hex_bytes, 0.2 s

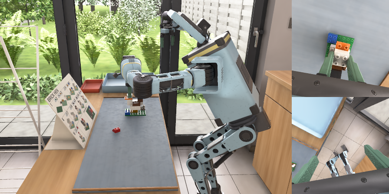R 164 335 1953, 0 100 0, 70 0 71, 110. L -99 554 1459, 0 100 1, -7 -1 100, 31. Base. Camera 1446, 0 36 93, 100 0 0

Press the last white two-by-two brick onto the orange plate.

8008008008008008000007FF80182A8087FC7FCCCB800800800
